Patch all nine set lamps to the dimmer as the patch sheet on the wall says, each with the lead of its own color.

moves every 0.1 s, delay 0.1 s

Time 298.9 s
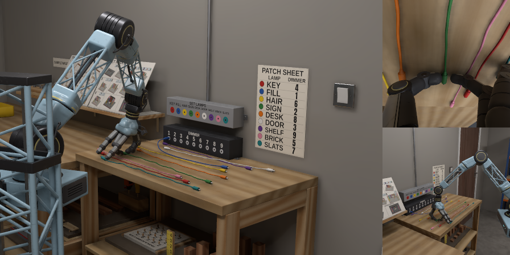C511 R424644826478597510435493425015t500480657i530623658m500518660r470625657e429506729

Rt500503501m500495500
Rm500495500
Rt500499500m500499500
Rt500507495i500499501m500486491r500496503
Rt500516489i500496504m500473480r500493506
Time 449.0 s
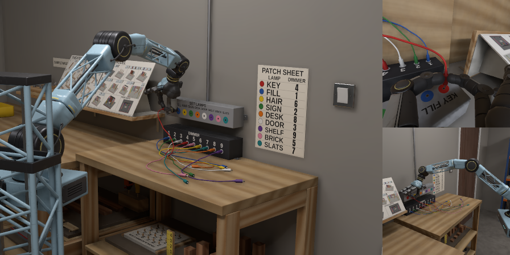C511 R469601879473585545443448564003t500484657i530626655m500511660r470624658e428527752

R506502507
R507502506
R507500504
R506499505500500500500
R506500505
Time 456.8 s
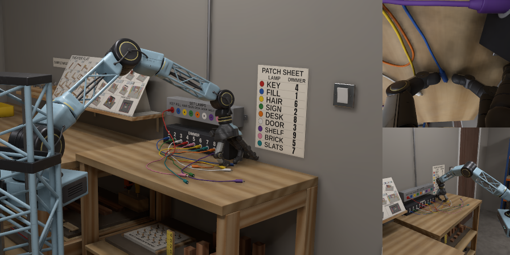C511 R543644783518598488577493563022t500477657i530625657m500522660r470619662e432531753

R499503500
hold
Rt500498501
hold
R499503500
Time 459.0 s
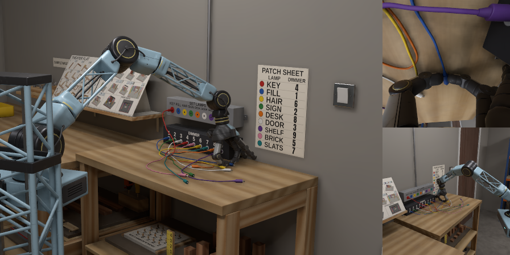C511 R542644783519597489577492564005t500483656i530621659m500511658r470621661e431529752

Ri500492506m500470477r500492507
Rt500521488i500492506m500468477r500492506
Rt500521487i500492505r500495504
Ri500492505r500495503
Ri500492505m500468475r500497502
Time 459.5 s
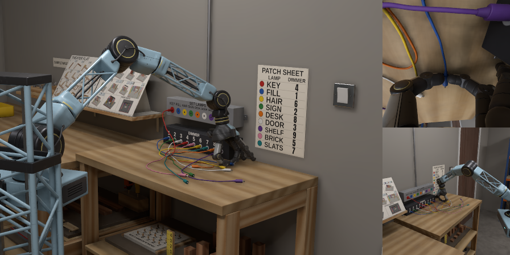C511 R542644783520597489577492564004t500484656i530613665m500512658r470611668e431529752

Ri500492505
Rt500516490i500494504m500474483r500502498
Rt500506497i500499501m500490495r500502499
Rt500499500i500501499m500499500
R499503500m500501500
R499503500t500499500
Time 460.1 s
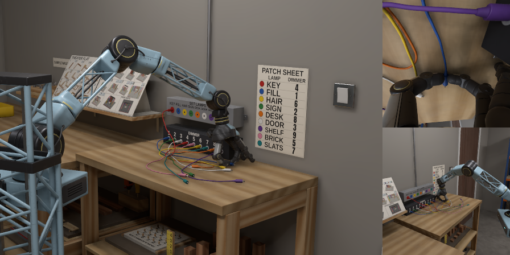C511 R542644783520597490577491564006t500483656i530613665m500513659r470605672e430529752

Rt500499500m500501500
Rt500497500i500499501m500502500
Rt500492501i500503499m500508501r500507495
Rt500491501i500506496m500509501r500508495
Rt500491502i500508494m500506501r500514490
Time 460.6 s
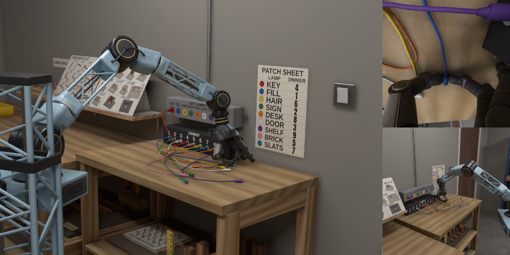C511 R542644783520597489577491564015t500480656i530617663m500518659r470607671e430529752

Rt500492503i500507494r500509493
Rt500493503r500508493
Rr500507493
R500502499t500495504r500507494
R501502498t500496504
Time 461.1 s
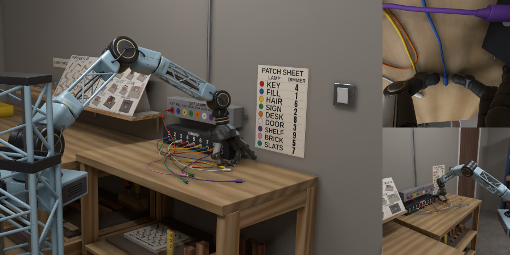C511 R542644783519597489577492564025t500474656i530624657m500522660r470621659e431529752

hold
Rt500497504
Rt500498503
R500504498t500498503
Rt500498503
R501503500t500498503
R501503501t500498503
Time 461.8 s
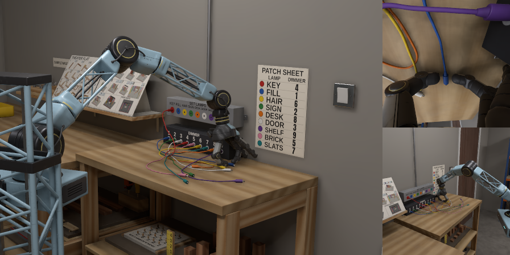C511 R542644783519598489577493564025t500474658i530624657m500522660r470625657e431529752

R501503501t500499503
hold
Rt500500502
hold
Rt500502500m500499500
R500504501t500505499m500495500
hold
Rt500504500m500495500
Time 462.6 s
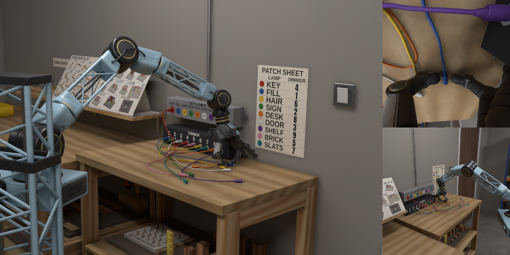C511 R542644783519597489577493564020t500476658i530624657m500519660r470625657e431529752

Rt500503500m500495500
Rt500503500m500495500
Rt500503500m500495500
R500502499t500503501m500495500
Rt500504501m500495500
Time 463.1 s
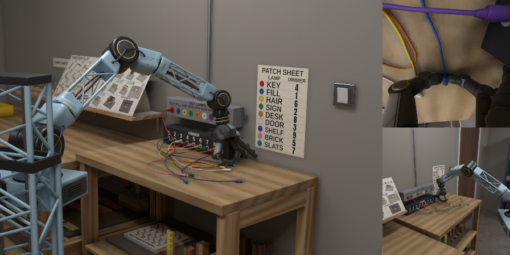C511 R542644783519597489577492564008t500481657i530624657m500512660r470625657e431529752

Rt500507496i500497503m500487492r500497503
R501502500t500515491i500494505m500475481r500493506
Rt500521485i500493506m500467471r500493506
Ri500492506m500467472r500492506
Rt500522486i500492506m500465471r500492506
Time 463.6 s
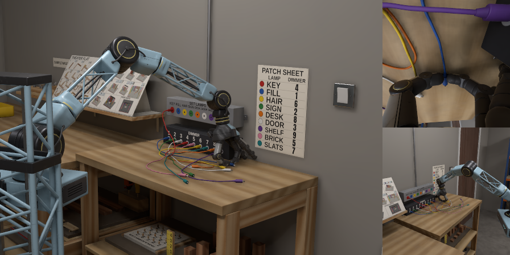C511 R542644783519597489577492564005t500483656i530617663m500511660r470617663e431530752

Ri500492506r500492506
Ri500492505r500492505
Ri500492505m500464470r500492505
Ri500507495r500509493
Ri500515487r500519485
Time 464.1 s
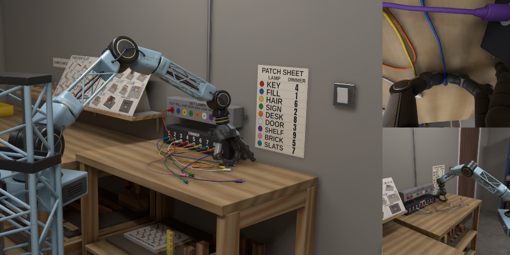C511 R542644783520597489577491564004t500483657i530615665m500511660r470609669e431529752

Ri500518483
Ri500509491
Ri500503497
hold
Ri500499500
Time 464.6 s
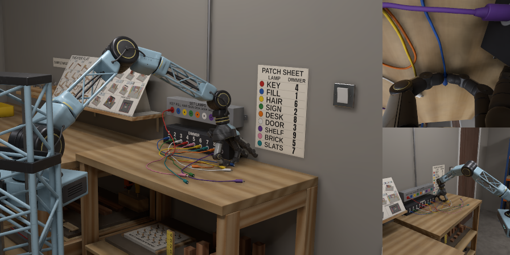C511 R542644783520597489577492564004t500483657i530625657m500511660r470626655e431529752

hold
hold
hold
R495495495
R489488490
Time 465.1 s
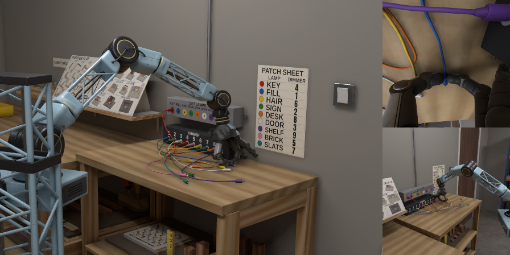C511 R542644783519597489577492564004t500483657i530620661m500511661r470626655e430528752

R484478485e482479493
R480471483
R478466483
R476463487500498500500
R470465501501491499500
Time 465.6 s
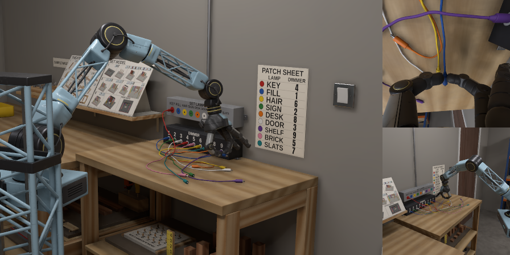C511 R531628775520597490576491565004t500483657i530620661m500511661r470626655e418513745

R463468516503485498500
R458473528504480497500
R457478534505477497500
R459481539505477498500
R462481542506477498500
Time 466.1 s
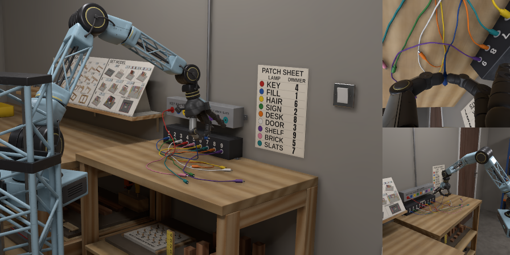C511 R509614790527596506547481587004t500483657i530620661m500511661r470626655e403497732

R465481545507476499500e490486483
R467481545507476500500
R468481547507477500500
R470481548507477500500
R471481548507477501500
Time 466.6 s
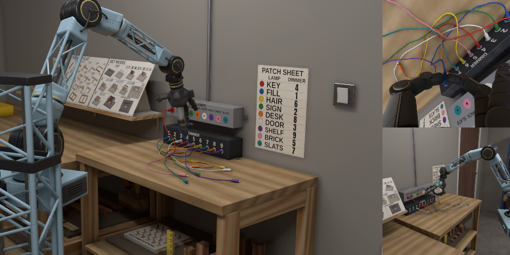C511 R492604816521594528504470595004t500483657i530620661m500511661r470626655e400492725

R473482548507476502500
R474482549508476503500
R475482550508477504500
R476484550507477504500
R479488549506478504500
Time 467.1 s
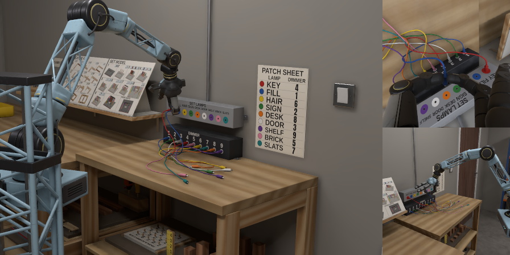C511 R478595841504590544469460586004t500483657i530620661m500510661r470626655e407494725

R483498546506480505500
R488508542506481505500
R495517535505485504500e525530524
R501519528504489503500e522529523
R506514521502494502500
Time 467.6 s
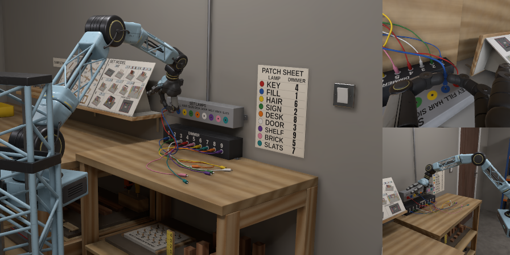C511 R471597864483586549445451567004t500483657i530620661m500510661r470626655e420507737

R510507513
R507502506501500501500
R503500502
hold
hold
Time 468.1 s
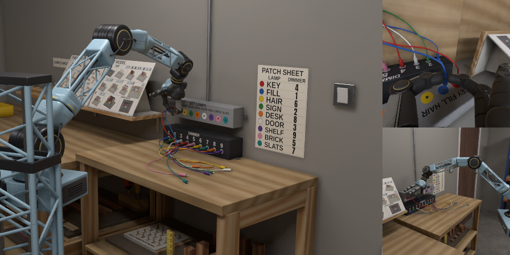C511 R474600869480585549443449564004t500483657i530620661m500510661r470626655e425515742

hold
hold
R504504506500502501500
R508507510499504501500
R509507511499503501500
R508502508
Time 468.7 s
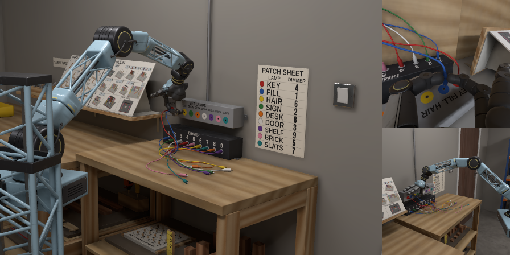C511 R477602872480585549446449567004t500483657i530620661m500510661r470626655e427519745

R508500506
R507501506
R506500506
R506499506
R508499507
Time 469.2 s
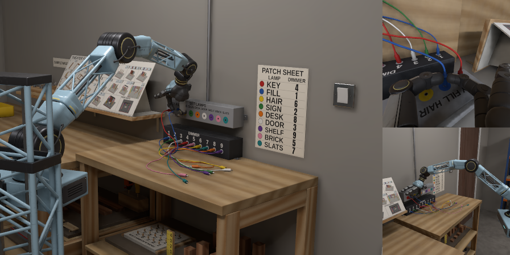C511 R480602875480585549446449567004t500483657i530620661m500510660r470626655e429523748

R509499507
R508499506
hold
R505499503
R504499502
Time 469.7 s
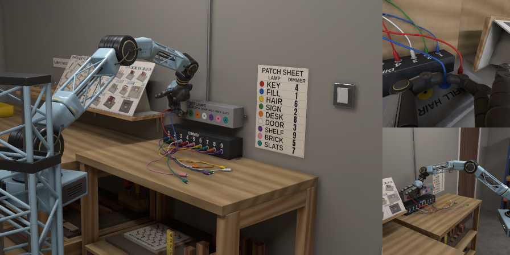C511 R481602876480585549446449567003t500483657i530620661m500510660r470626655e430524749

hold
R503499502
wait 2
Rt500512494i500503497m500480487
R503499502t500500501i500501500m500499500
Rt500499500m500500501
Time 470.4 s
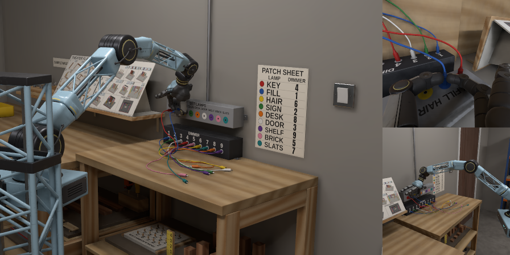C511 R481602875480585549446448567004t500483657i530620662m500510661r470626655e430524748

R501500502i500501499m500501500
Rt500499499
Rt500499500m500501500
Rt500495500m500505500
Rt500491500i500502498m500513499r500499501
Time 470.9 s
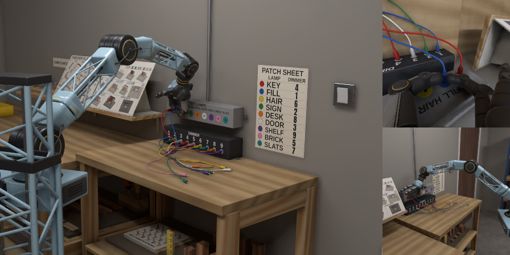C511 R481602876480585549446448567007t500481657i530621661m500511661r470626655e430524749

Rt500490500i500503497
Rt500494501i500503497m500507500
R501499500t500500501m500501500
R502499499t500503500i500502499
R500495494t500504500r500500501
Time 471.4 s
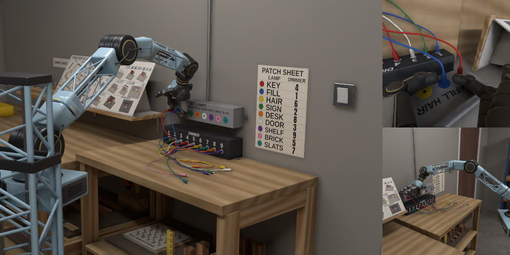C511 R481602876480585549446448567027t500472658i530624658m500522660r470625656e430524749

R497488485500501500500
R496485473499504499500
R499491461498508498500
R502498453497513498500
R505505447496517497500e470462471
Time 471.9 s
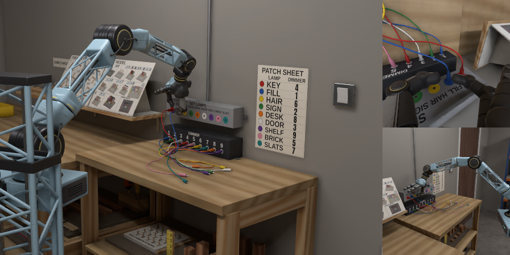C511 R481598862486586550452450572023t500476658i530625657m500522660r470625657e423508736

R509509445495520496500
R513511445494521496500
R519512446493522497500
R523513448492523497500
R525513450492523497500
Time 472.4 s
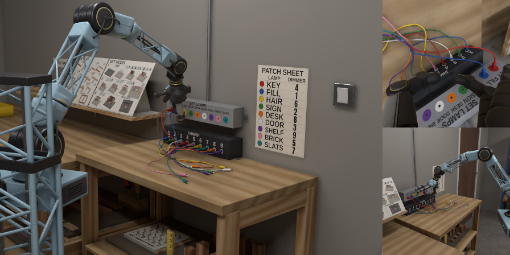C511 R488603832509590543482459589023t500476658i530625657m500522660r470625657e408495725

R526513451492523498500
R527512451492524499500
R527513451491524499500
R527513451491523499500e489505515
R529513452492523500500e493508518
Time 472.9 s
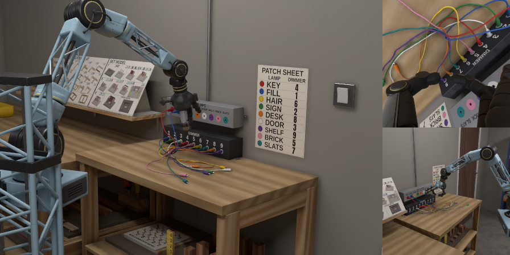C511 R501610804525594523522472593023t500476658i530625657m500522660r470625657e402494727

R531513453492524501500e499512520
R534513454491524501500
R536514456492524502500
R538514459492524503500
R539517464493522503500
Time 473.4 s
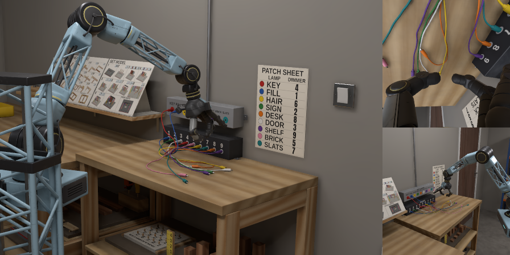C511 R518618778526597499562485577023t500476658i530625657m500522660r470625657e407502738

R535524474495517502500
R527528485496512501500
R518527495498507501500
R509522501
R504511501
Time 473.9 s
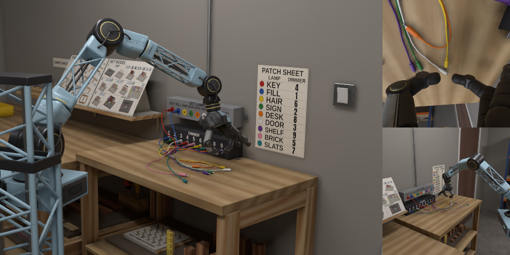C511 R533631768519597486579493560023t500476658i530625657m500522660r470625657e420515746

hold
hold
hold
R499508501
R499517502499499500500
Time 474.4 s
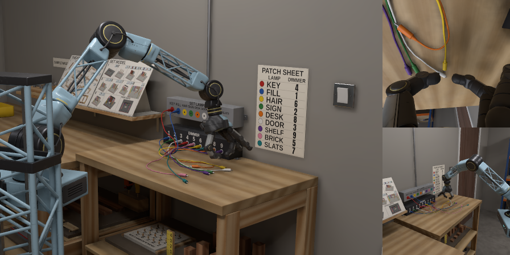C511 R533632768520597487579492561023t500476658i530625657m500522660r470625657e420516747

R500520502
R500517501
R500514499
R500512500
R500510500
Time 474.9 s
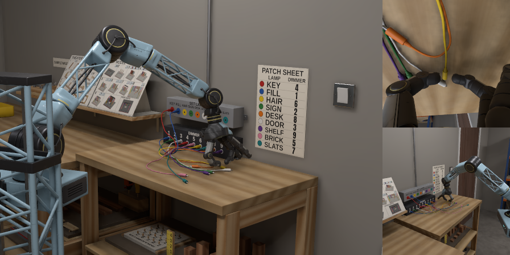C511 R533642769520597486579493561023t500476658i530625657m500522660r470625657e423520749

R499508500
Re498503504
R500502500
hold
Rt500500501
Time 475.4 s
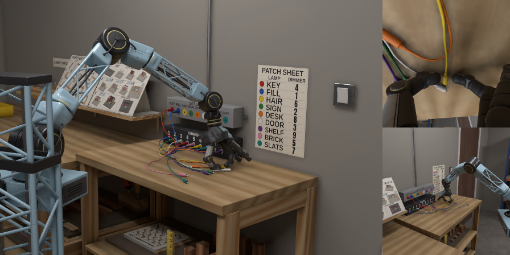C511 R533644769520597486579493561022t500476657i530625657m500522660r470625657e423521750

R500502500500500499500m500498500
Rt500503501m500495500
Rt500504501
Rm500495500
Rt500503501m500495500
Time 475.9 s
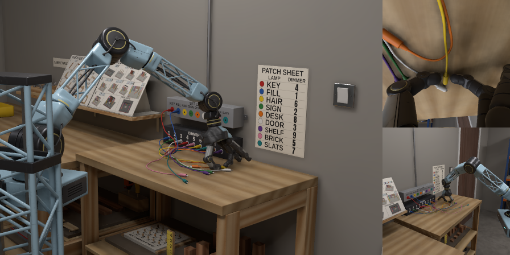C511 R533644769520597486579493561015t500479657i530625657m500518660r470625657e422521751

Rt500503501m500495500
Rm500495500
Rt500503500m500495500
Rt500503499i500499501m500494497r500499501
Rt500511493i500496504m500481487r500495504
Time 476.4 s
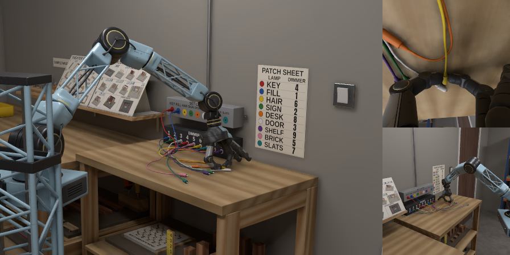C511 R533644769520597486579493562007t500482658i530625657m500512661r470625657e422521751

Rt500519488i500493506m500470476r500493506
Rt500521486i500491507m500468473r500493506
Rt500523486i500491507m500466473r500492506
Ri500492506m500466473r500492506
Ri500493505r500492506
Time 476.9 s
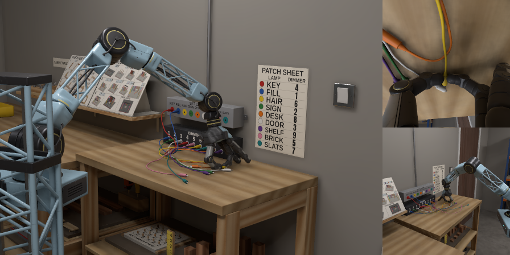C511 R533644769521597486579492561004t500484657i530616665m500511660r470615665e422521750

Rr500492505
Ri500494504m500465471r500492505
Ri500505496r500510493
Ri500513490r500519486
Ri500514488
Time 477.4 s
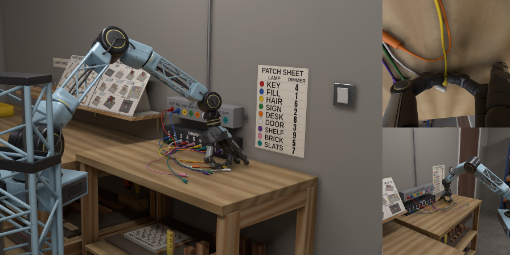C511 R533644769522597487579491561004t500484657i530614666m500511660r470612667e422520750

Ri500515486r500510491
Ri500504496
Ri500499501
Ri500497503
hold
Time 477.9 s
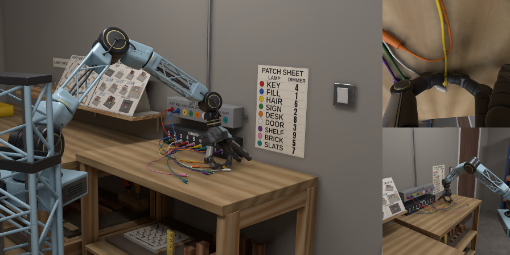C511 R533644769521597486579492561004t500484657i530622660m500511660r470626655e422521751

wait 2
R499491499
R498480498
R497467497
R494460499500499500500
R487457505501494499500
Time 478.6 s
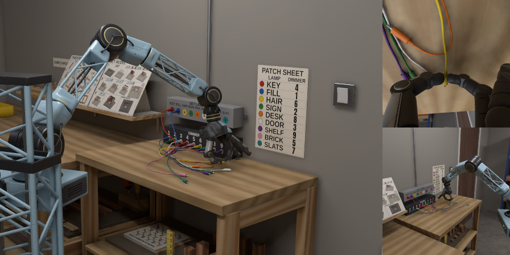C511 R532634768521597486578492562004t500484657i530622660m500511660r470626655e418515747

R478459513502489498500
R469467525504482497500
R463476535505477497500
R462480540506475498500
R464480543507475498500e483479477
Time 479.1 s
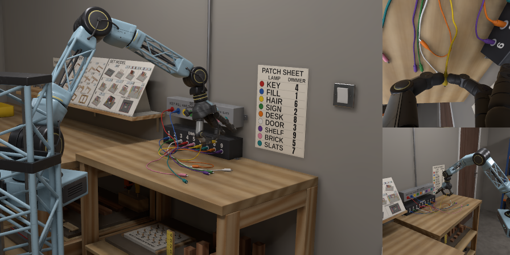C511 R517616781528596500556484582004t500484657i530622660m500511660r470626655e404498734

R468480544507475499500
R469480546507475500500
R471480546507475500500
R471481547508475501500
R472481548508475502500
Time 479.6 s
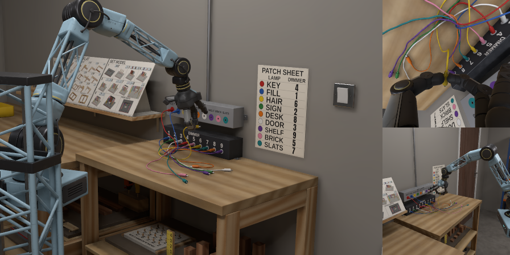C511 R500605806524594524512472595004t500484657i530622660m500511660r470626655e402492724

R474481547508475502500
R475480548508475503500
R475481548507476504500
R476483548507476505500e520512509
R476487547507476505500e522516513
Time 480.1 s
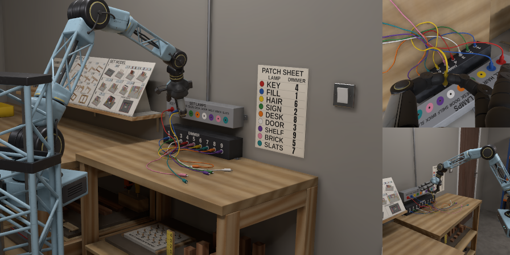C511 R486595833505590543470461587004t500484657i530622660m500511660r470626655e410494724

R481497543507478505500e526520517
R488509539506481505500
R496518534504485504500
R502520529503489503500
R507514521503494502500
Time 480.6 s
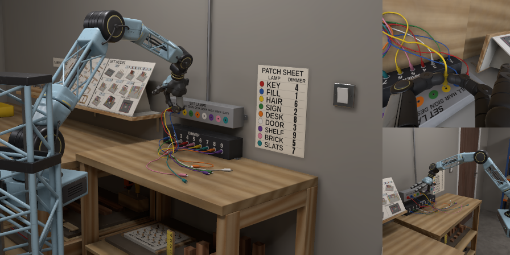C511 R478597855483586548445451568004t500484657i530622660m500511660r470626655e423508735

R509506513
R506501506501500501500
R503500502
hold
hold
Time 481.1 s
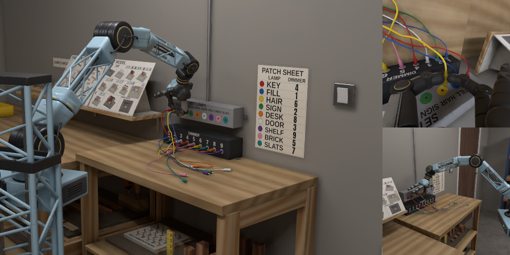C511 R481600860480585549443449565004t500484657i530622660m500511660r470626655e427512738

R500500500
hold
R501501500
R505505504499498502500
R510508509497497503500
R512509510497498503500
